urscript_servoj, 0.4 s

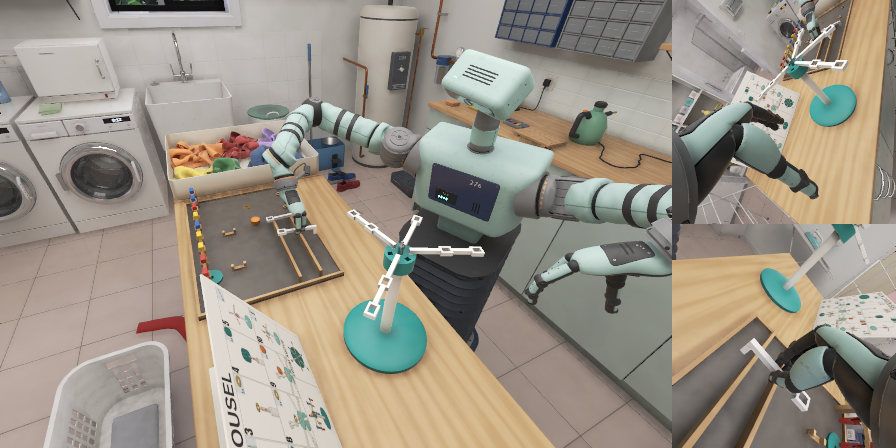R joints 76 98 -66 111 142 -61 -27, 462 -302 94, 1 0 -100, 42 91 0, 2, tips 13 31 104, 17 47 105, 3 46 105. L joints -55 134 91 74 164 -97 -9, 503 293 309, 1 1 -100, -47 88 0, 81, tips 13 10 103, 18 -89 104, 3 -90 105. Torso joints 199. Base. Camera 935 231 647, -61 -51 -60, -66 75 2
servoj([1.3192, 1.7181, -1.1555, 1.9425, 2.4810, -1.0697, -0.4795]) # right
rq_move(247) # right
set_thumb([0.013, 0.031, 0.104]) # right
set_index([0.017, 0.047, 0.105]) # right
set_middle([0.003, 0.046, 0.105]) # right
servoj([-0.9606, 2.3317, 1.5893, 1.2938, 2.8650, -1.6930, -0.1535]) # left
rq_move(0) # left
set_thumb([0.013, 0.010, 0.103]) # left
set_index([0.018, -0.089, 0.104]) # left
set_middle([0.003, -0.090, 0.105]) # left
set_torso([0.199])
set_base([0.000, 0.000, 0.0000])

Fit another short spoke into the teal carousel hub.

servoj([1.5176, 1.7075, -1.0319, 1.9493, 2.5158, -1.2005, -0.1348]) # right
rq_move(255) # right
set_thumb([0.015, 0.049, 0.097]) # right
set_index([0.017, 0.036, 0.100]) # right
set_middle([0.004, 0.039, 0.102]) # right
servoj([-0.9615, 2.3327, 1.5892, 1.2923, 2.8651, -1.6927, -0.1547]) # left
set_base([0.000, 0.000, -0.0003])
